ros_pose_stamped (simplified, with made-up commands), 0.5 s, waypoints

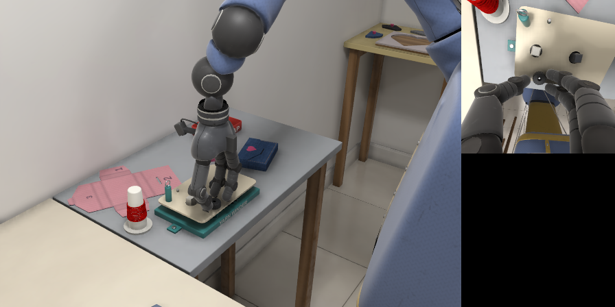R 498 138 70, 1 -1 -100, 7 -100 1, 28, tips 0 -26 176, 15 25 178, -15 25 178. Camera -22 822 653, 50 -71 -49, -82 -58 1
pose: {position: {x: 0.4980, y: 0.1381, z: 0.0699}, orientation: {x: 0.999, y: 0.037, z: 0.002, w: 0.004}}
gripper: {position: 0.0285}
thumb: {thumb_x: 0.0000, thumb_y: -0.0262, thumb_z: 0.1763}
index: {index_x: 0.0152, index_y: 0.0246, index_z: 0.1780}
middle: {middle_x: -0.0152, middle_y: 0.0250, middle_z: 0.1782}

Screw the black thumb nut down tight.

pose: {position: {x: 0.4952, y: 0.1366, z: 0.0702}, orientation: {x: 0.858, y: 0.514, z: -0.001, w: 0.005}}
gripper: {position: 0.0287}
thumb: {thumb_x: 0.0000, thumb_y: -0.0257, thumb_z: 0.1763}
index: {index_x: 0.0152, index_y: 0.0241, index_z: 0.1779}
middle: {middle_x: -0.0152, middle_y: 0.0245, middle_z: 0.1781}
